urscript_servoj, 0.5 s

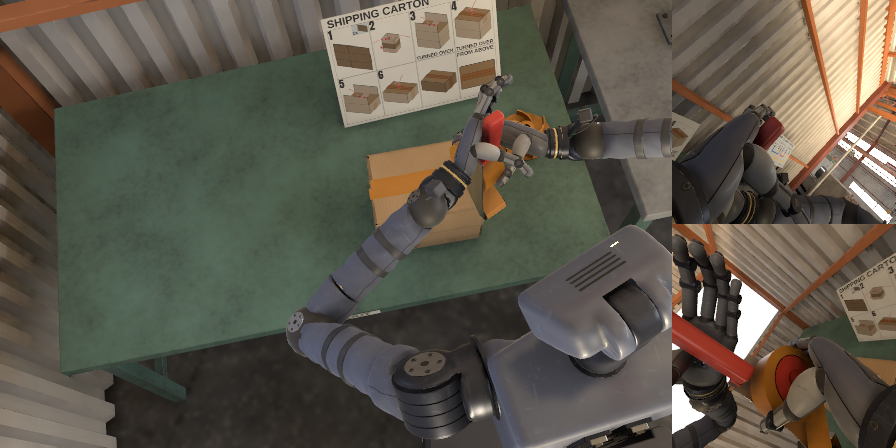R joints 80 47 -111 101 44 31 119, 491 -10 401, -36 93 1, 93 36 -1, 96, tips 14 -16 121, 22 106 123, 4 106 126, -13 105 122, -28 106 101. L joints 42 33 -54 120 10 -7 124, 460 -73 550, -16 -98 13, -94 11 -32, 96, tips 15 36 106, 21 -130 107, 4 -130 108, -12 -131 104, -30 -122 87. Torso joints 855. Base. Camera -91 281 1674, 39 1 -92, -27 -95 -12
servoj([1.3902, 0.8238, -1.9362, 1.7672, 0.7758, 0.5324, 2.0774]) # right
rq_move(0) # right
set_thumb([0.014, -0.016, 0.121]) # right
set_index([0.022, 0.106, 0.123]) # right
set_middle([0.004, 0.106, 0.126]) # right
set_ring([-0.013, 0.105, 0.122]) # right
set_little([-0.028, 0.106, 0.101]) # right
servoj([0.7393, 0.5735, -0.9399, 2.0985, 0.1830, -0.1269, 2.1714]) # left
rq_move(0) # left
set_thumb([0.015, 0.036, 0.106]) # left
set_index([0.021, -0.130, 0.107]) # left
set_middle([0.004, -0.130, 0.108]) # left
set_ring([-0.012, -0.131, 0.104]) # left
set_little([-0.030, -0.122, 0.087]) # left
set_torso([0.855])
set_base([0.000, 0.000, 0.0000])

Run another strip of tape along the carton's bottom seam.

servoj([1.4097, 0.8233, -1.9516, 1.7702, 0.7751, 0.5216, 2.1083]) # right
rq_move(18) # right
set_thumb([0.016, 0.004, 0.124]) # right
set_index([0.018, 0.087, 0.127]) # right
set_middle([0.004, 0.086, 0.127]) # right
set_ring([-0.010, 0.093, 0.124]) # right
servoj([0.9302, 0.7149, -1.0963, 2.0034, 0.3162, 0.0895, 2.2664]) # left
set_little([-0.031, -0.125, 0.083]) # left
